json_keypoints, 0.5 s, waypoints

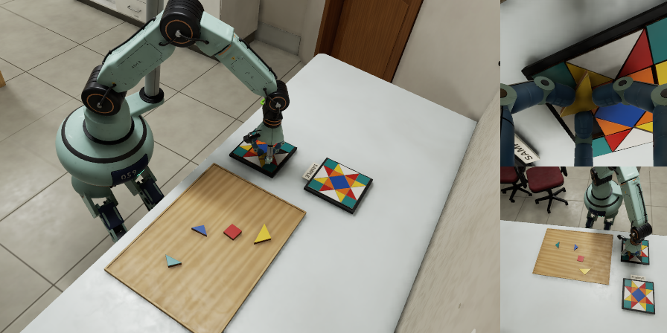R 360 332 44, 0 -2 -100, -75 66 -1, 19, tips 0 -17 132, 15 9 132, -15 9 132. Base. Camera 987 -475 1036, -45 53 -72, 70 71 8
{"arm": {"points": [360.7, 333.8, 164.4, 374.8, 318.8, 44.6, 345.9, 344.4, 44.2], "thumb": [0.0, -17.3, 131.8], "index": [14.9, 8.9, 131.6], "middle": [-14.8, 8.6, 131.9]}, "base": [0.0, 0.0, 0.000]}

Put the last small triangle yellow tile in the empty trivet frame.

{"arm": {"points": [361.9, 406.6, 153.2, 371.6, 399.2, 33.3, 351.5, 412.3, 33.2], "thumb": [0.0, -11.6, 128.6], "index": [7.5, 4.1, 126.6], "middle": [-7.3, 3.9, 126.8]}, "base": [0.1, 0.1, 0.000]}
